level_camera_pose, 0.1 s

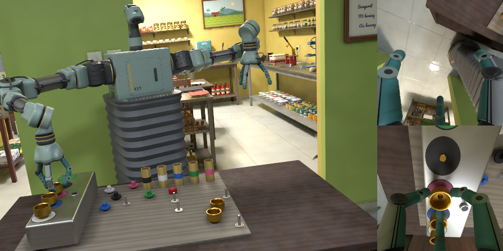R -494 431 1115, 0 100 0, 94 0 -34, 47, tips 0 -31 147, 27 16 146, -28 15 146. L 270 223 1635, -1 100 0, -53 0 -85, 142, tips 0 82 147, 71 -41 147, -71 -41 147. Base. Camera 561, -2 23 97, 100 10 0
R377608529500600500594500466047t500500500i500500500m500500500 L568556659499600500447500415142t500500500i500500500m500500500 B500500500

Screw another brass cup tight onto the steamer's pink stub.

R377608529500600501598500521050t500499500i501501500m500501500
